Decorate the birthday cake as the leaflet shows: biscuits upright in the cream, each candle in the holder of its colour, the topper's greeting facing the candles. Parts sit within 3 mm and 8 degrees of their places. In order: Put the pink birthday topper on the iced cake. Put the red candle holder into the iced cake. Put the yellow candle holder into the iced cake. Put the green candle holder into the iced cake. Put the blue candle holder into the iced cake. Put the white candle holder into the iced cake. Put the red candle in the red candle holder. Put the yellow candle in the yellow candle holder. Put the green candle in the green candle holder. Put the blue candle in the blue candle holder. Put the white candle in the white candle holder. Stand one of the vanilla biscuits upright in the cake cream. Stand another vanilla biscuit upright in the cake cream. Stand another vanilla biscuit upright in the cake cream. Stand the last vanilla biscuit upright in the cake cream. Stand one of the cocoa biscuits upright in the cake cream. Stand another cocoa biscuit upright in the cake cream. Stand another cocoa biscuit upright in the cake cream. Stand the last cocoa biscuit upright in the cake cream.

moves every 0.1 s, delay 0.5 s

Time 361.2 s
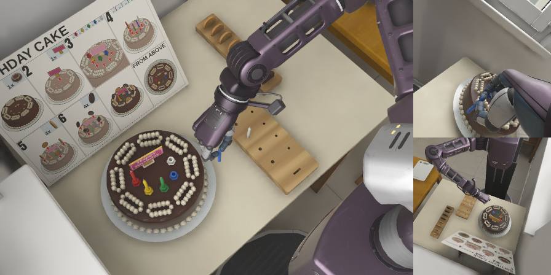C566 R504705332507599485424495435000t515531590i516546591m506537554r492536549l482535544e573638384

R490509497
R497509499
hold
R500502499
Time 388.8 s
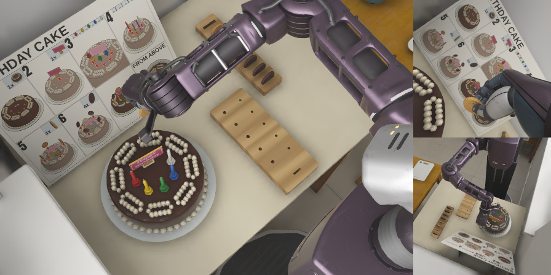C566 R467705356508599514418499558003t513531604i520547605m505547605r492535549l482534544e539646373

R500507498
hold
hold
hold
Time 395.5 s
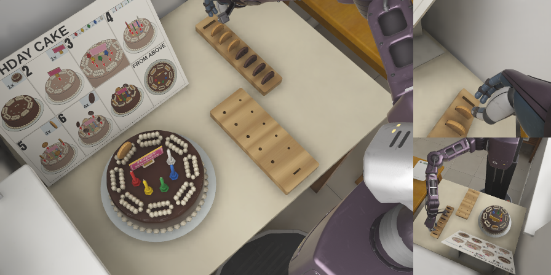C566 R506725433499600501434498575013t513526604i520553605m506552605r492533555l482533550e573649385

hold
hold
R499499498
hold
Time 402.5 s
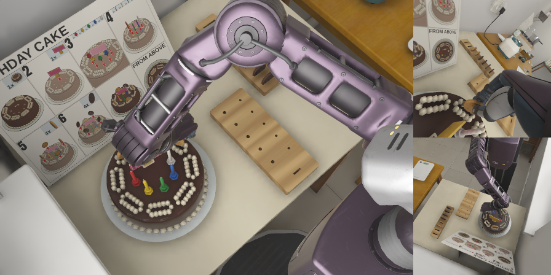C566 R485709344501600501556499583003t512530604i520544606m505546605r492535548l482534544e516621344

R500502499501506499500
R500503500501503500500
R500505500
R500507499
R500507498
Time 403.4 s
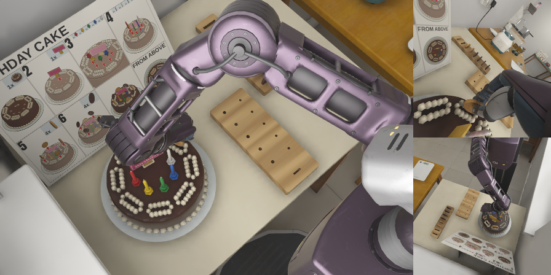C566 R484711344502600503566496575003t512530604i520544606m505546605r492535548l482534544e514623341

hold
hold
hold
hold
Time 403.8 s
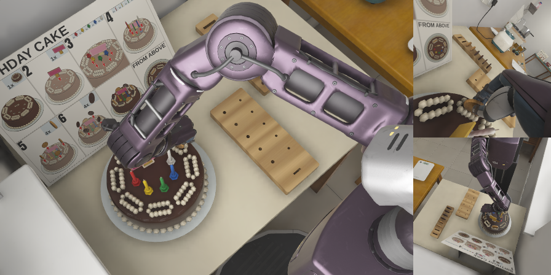C566 R485714344502600503565496575003t512530604i520544606m505546605r492535548l482534544e514625341

R501500500
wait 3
Rt502506499m500498500r500501500
Rt501502500i500499500m500499500r500501500
Rt500499500i500501500m500501500r500499500
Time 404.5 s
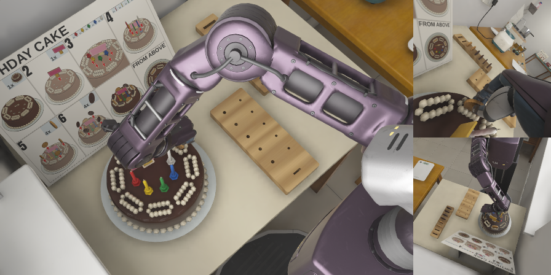C566 R485714344502600503565496576003t512530604i520544606m505546605r492535548l482534544e513626341

Rt500497499i500503500m500503499r500499500
Rt500495499i499505500m500505499
Rt500495500i499511500m500505500r500500503l500500501
Rt500499500i500507499
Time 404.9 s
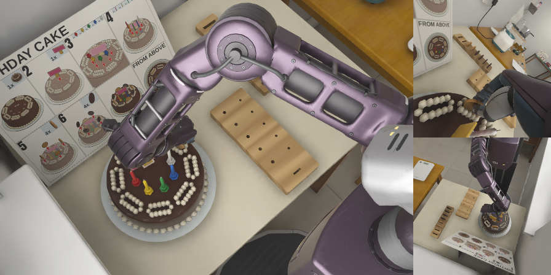C566 R485714344502600503565496576003t512530604i520544606m505546606r492535548l482534544e513626341

Ri500503499l500499504
Rt501502500r500500502
Rl500499503
Rr500500502l501499502
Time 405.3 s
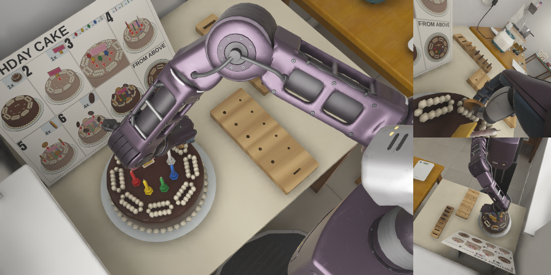C566 R485714344502600503565496575009t512527604i520547606m505549605r492534548l482534544e513626341

Rl500500501
Rr500500502l500500501
Rl500500501
R500496499
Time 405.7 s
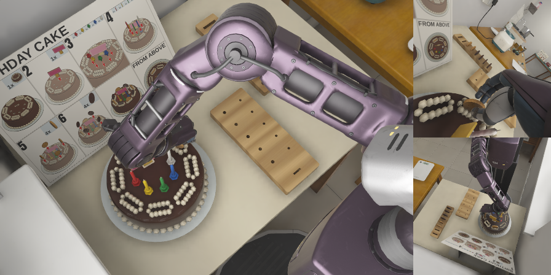C566 R485714344502600503565496575015t512525604i519553605m505552605r492534552l482533548e513626341

R500489499r500500501
R501483502
R503481506e507483502
R507484517500496500500e511485510
R511489530500491500500e519489524
R515494540500485500500e526494535
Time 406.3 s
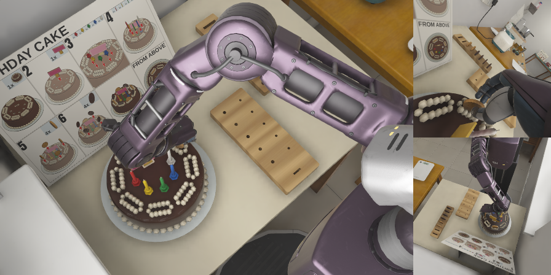C566 R484713344502600503565496575014t513526604i519553605m505552605r492534555l482533550e514625341

R516499544500481500500e528496535
R515503543500479500500e527495530
R514505539500479500500e524495524
R513505536500479500500e526498525
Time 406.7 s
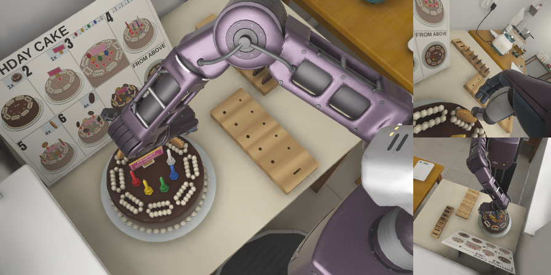C566 R486707350502600503562496579014t513526604i519553605m505552605r492534555l482533550e518619345

R513505534500479500500e531505530
R512506533500479500500e536511534
R512506533500479500500e535511530
R511507532500479500500e535510526
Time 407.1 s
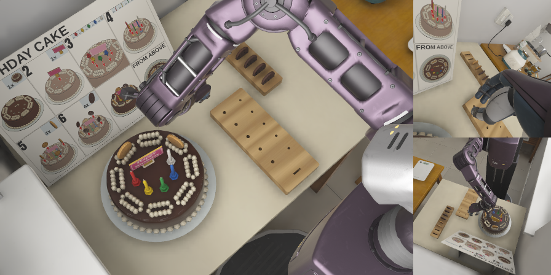C566 R491708365501600503543497590014t513526604i519553605m505552605r492534555l482533550e526618355

R511507531500479500500e539514526
R511507531500478501500e545519527
R512507531500478501500e547522525
R512507531500479501500e547523521
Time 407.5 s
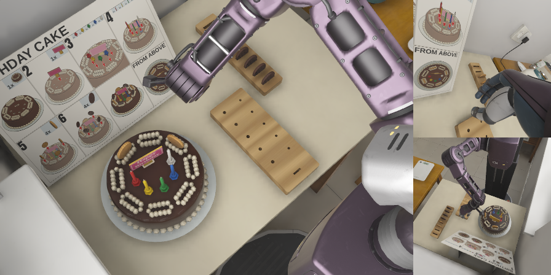C566 R496710379500600503514497599014t513526604i519553605m505552605r492534555l482533550e540621369

R512508532500479500500e546525517
R512508534500479500500e546527514
R513509535500479500500e543526510
R513510538501479501500e539523506
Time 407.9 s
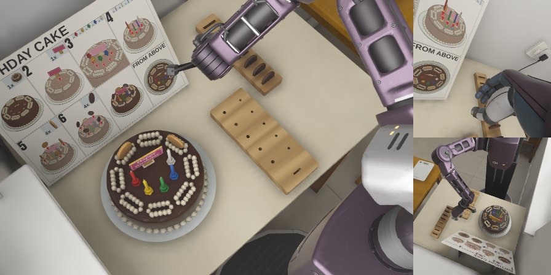C566 R499713390500600502489498599014t513526604i519553605m505552605r492534555l482533550e551625376

R514512540500479501500e532525504
R514513542500481500500e525522502
R515514544500484500500e517522502
R513515537500489501500e508520500
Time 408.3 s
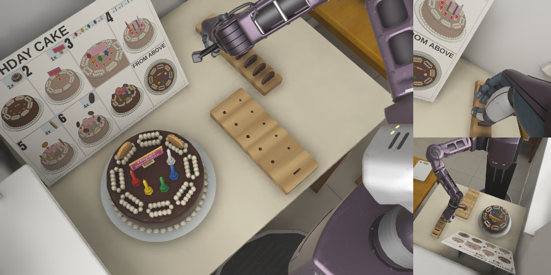C566 R504716402500600501463498593014t513526604i519553605m505552605r492534555l482533550e568633383

R509514526e502517500
R504512514501498501500e499515500
R501510505e501512499
R500506500e500509500
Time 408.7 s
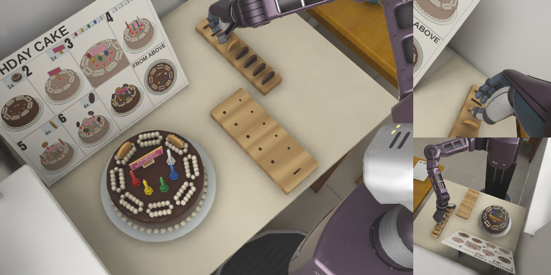C566 R510721420500600501438499579014t513526604i519553605m505552605r492534555l482533550e581644385

Re501504500
hold
hold
hold
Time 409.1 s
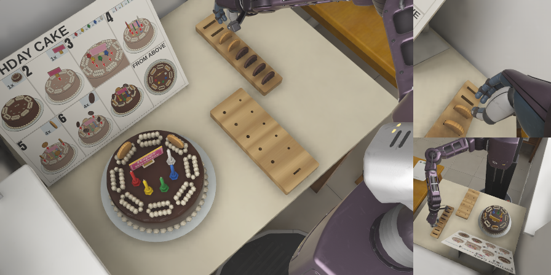C566 R512726427499600501434498575014t513526604i519553605m505552605r492534555l482533550e581650385

hold
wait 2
R500503498
R500507498
R500511498
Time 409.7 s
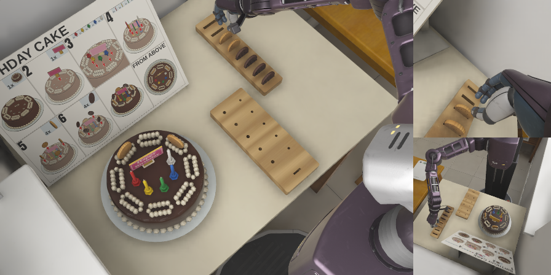C566 R512727427498600502434498575014t513526604i519553605m505552605r492534555l482533550e582650385

R499514499
R499516499
R500517499
R500514499500500500500
R500511499
hold
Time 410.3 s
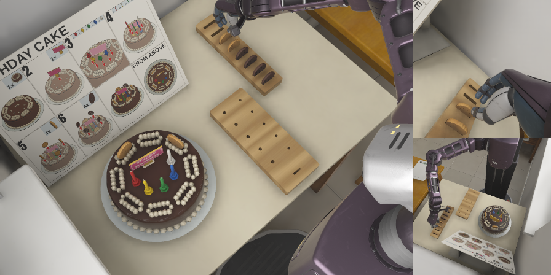C566 R512730427499600502434498575014t513526604i519553605m505552605r492534555l482533550e581653385

R500502498
hold
hold
hold
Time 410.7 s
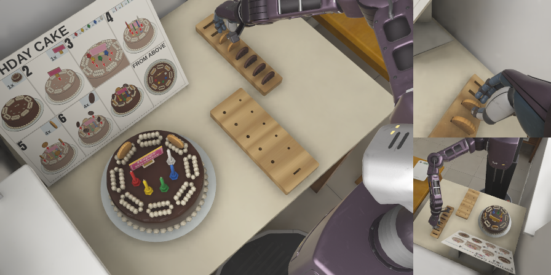C566 R512736427499600501434498575014t513526604i519553605m505552605r492534555l482533550e579656384

Rt500504500i501495500m500495500
hold
Ri500495500m500494500
Rt500503500i500495500m500494500
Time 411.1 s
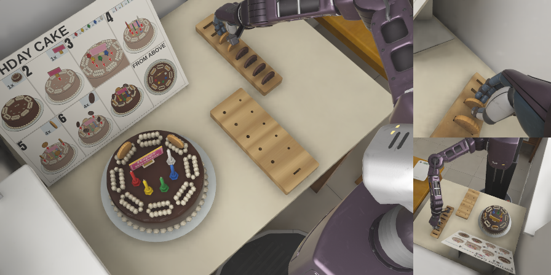C566 R512737427498600501434498575014t513526604i519553605m505552605r492534555l482533550e578657384

Rt500503500i500495500m500494500
Rt500499500i500494500m500500499
Rt500505498i499498499m500498498
Rt501509497i499498498m500496497r500500497l501500498
Ri499499498
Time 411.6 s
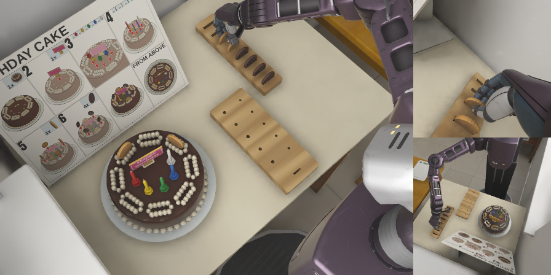C566 R512737427498600501434498575006t513529604i520548605m505548606r492534555l482533550e578657384

R500499499t501509498i499497499l501500498
Ri499496499m499495498r500500498l500500498
Rr500500498l500500498
Rr500500498l500500498
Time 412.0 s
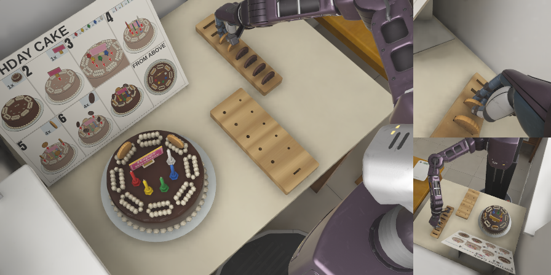C566 R512737427498600501434498575004t513529604i520545606m505545605r492534555l482533550e579657384

R500498499
R500493499r500501498l500501498
R500486498
R499476493
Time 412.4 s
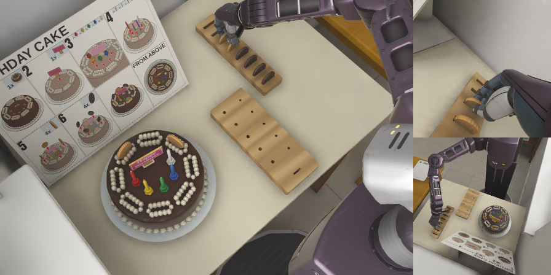C566 R512737427499600501434498575003t513530604i520546606m506545605r492534552l483533548e578657384

R498470485
R496467471500499500500e516479501
R495467458500498500500e518481500
R494470447500497499500
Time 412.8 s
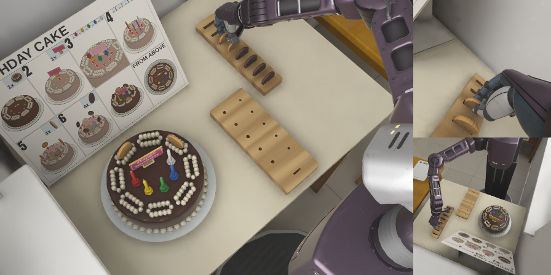C566 R512735427499600501434498575003t513530605i520546606m505545605r492535549l482534545e579656384

R494474443500497499500
R493478441499496500500
R492480441499495500500
R492481440499495500500e497493501
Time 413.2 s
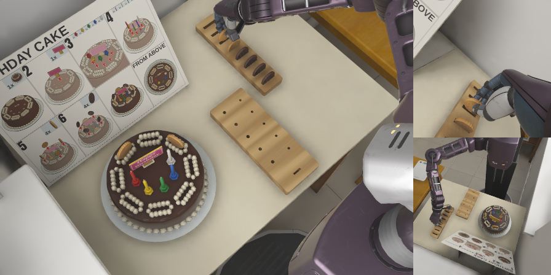C566 R511726421498600502434498575003t513530605i520546606m505545605r492535549l482534544e583651385

R492481439500495499500e490492501
R492483439499495499500e485492501
R490484439499495500500e478495501
R490486439499495500500e473496501
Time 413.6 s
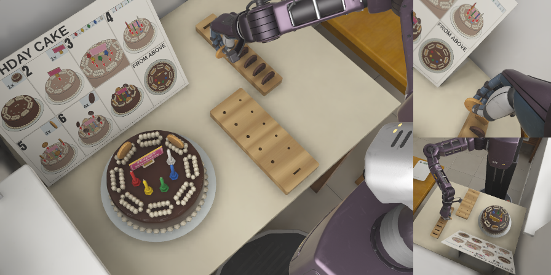C566 R509715398498600501430498572003t513530605i520546606m505545605r492535549l482534544e589646384

R489486439500495500500e465494500
R488487438500495499500e453484497
R487488438500495499500e442472491
R486490439500495499500e434463483
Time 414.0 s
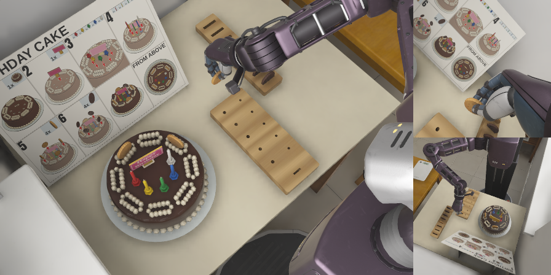C566 R506709378498600501426498568003t513530605i520546606m505545605r492535549l482534544e586644385

R485492440500495500500e431461474
R483494440499496500500e429462463
R481497440499496500500e430464453
R479503444e434469446
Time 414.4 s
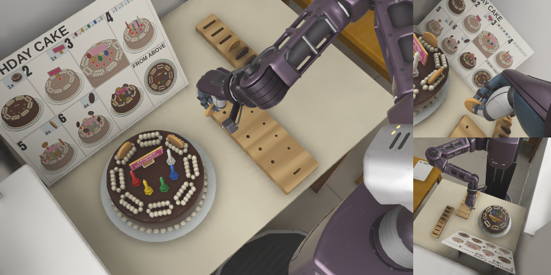C566 R503704356498600501422498563003t513530605i520546606m505545605r492535549l482534544e573642384

R479509450500498499500t500508497m500496498r499501499l500501499e442477444
R483515464e458493457
R489518479e474507475
R495515491e487513491
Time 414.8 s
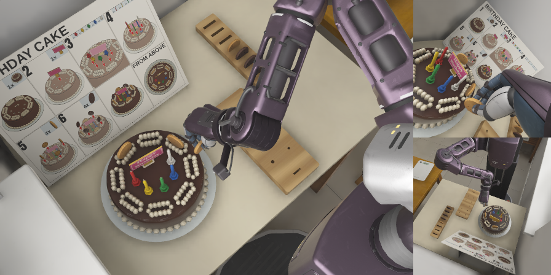C566 R497702334498600501419498558003t513530605i520546606m505545605r492535549l482534544e547628375

R498511497
hold
hold
hold
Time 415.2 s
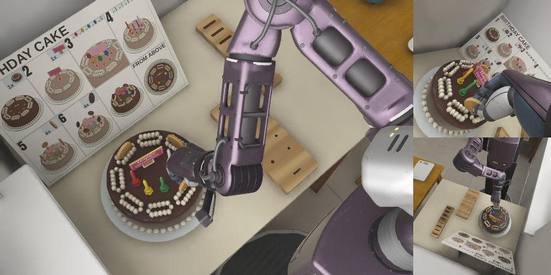C566 R490706317499600501418499557003t513530604i520546606m506545605r491536548l482535544e524620354

R501501500500498501500
R501502501501497501500
hold
R500502500
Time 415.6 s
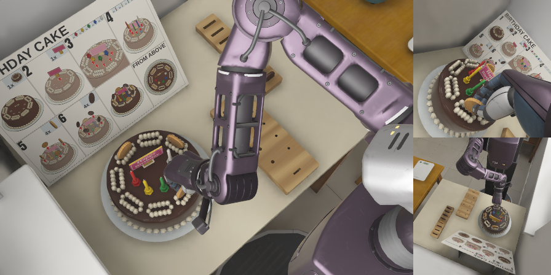C566 R489709316499600501418499557003t513530604i520546606m506545605r491536548l482535544e522623353

R500504499500499500500
R500506499
R500507499
R500507499
R500508499
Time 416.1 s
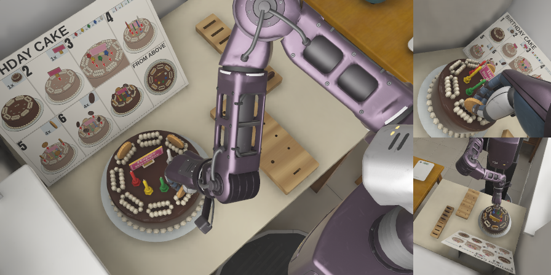C566 R489710317498600501416498554003t513530604i520546606m506545605r491536548l482535544e522624354

R500507499
R500505499
hold
hold
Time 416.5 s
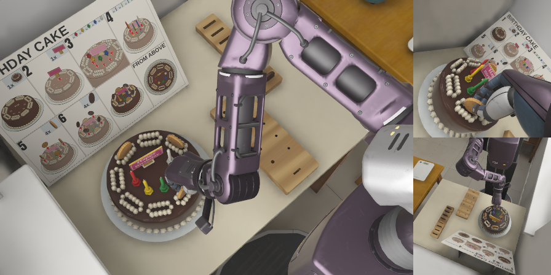C566 R489712317498600501416498554003t513530604i520546606m506545605r491536548l482535544e522626354

hold
hold
R500500500
hold
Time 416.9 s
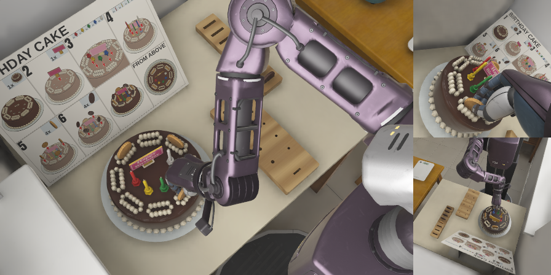C566 R489714317498600501416498554003t513530604i520546606m506545605r491536548l482535544e521628354

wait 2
Rt500504499i499498499m500498499
Rt500501500i500499500m500499500
Rt500498500i500502500m500502500
Rt500496500i500504500m500504500
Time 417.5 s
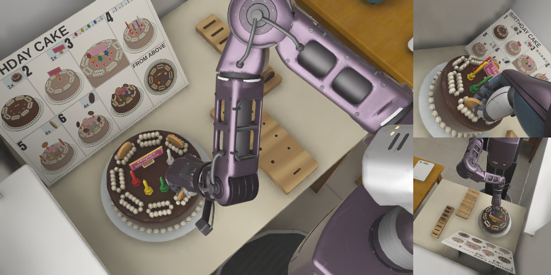C566 R489714317498600501416498554003t513530604i520546606m506545605r491536548l482535544e521628354

Rt500496500i500505500m500505500
Ri500505500m500506500r500500501l500500501
Rt500501500m500504500l500500502
Rt500501500r501497503l500499503
Rr500498504l500500503
Rr500500502l501499504
Rr500500502
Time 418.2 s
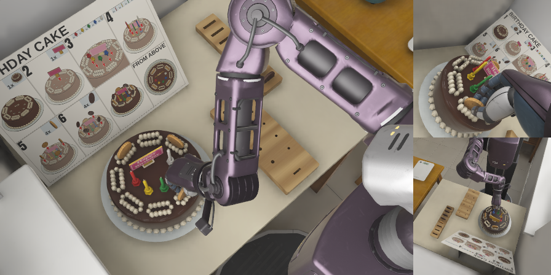C566 R489714317498600501416498554010t513526604i520549606m506549605r491536548l482535544e521628354

Rr500500502l501499502
Rr500499502
R500499499r500500502
R500493499
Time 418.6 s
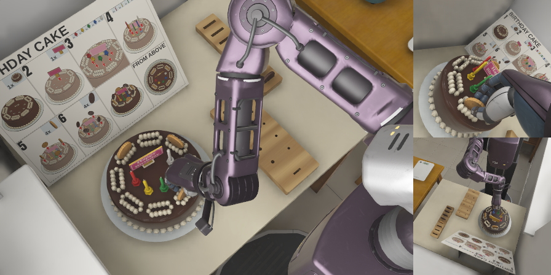C566 R489714317498600501416498554014t513526604i520552606m506553606r492534552l481534547e521628354

R501485500e505485500
R502476506r500500501e512476503
R504472514500501500500e521472511
R509474530500502500500e533474521
R513482545500503500500e543480530
